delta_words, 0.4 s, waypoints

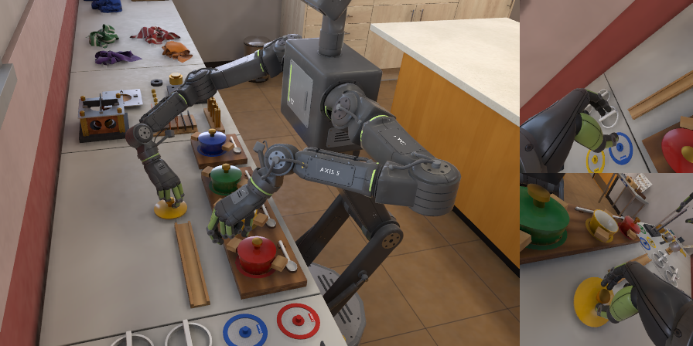R -241 892 1147, 0 100 0, 77 0 -64, 34, tips 15 23 125, 24 71 125, 6 72 125, -10 40 66, -22 39 59. L -33 707 789, 1 100 0, 95 -1 30, 42, tips 15 -18 124, 24 -75 125, 6 -76 125, -10 -40 66, -21 -39 60. Base. Camera 936, 2 56 83, 100 -4 0

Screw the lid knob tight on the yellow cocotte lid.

R left 1 up 1 ccw 37 close 1t499501500i500500500m500500500r500500500l500500500 L right 0t500500500i500499500m500500500r500500500l500499499 B500500500
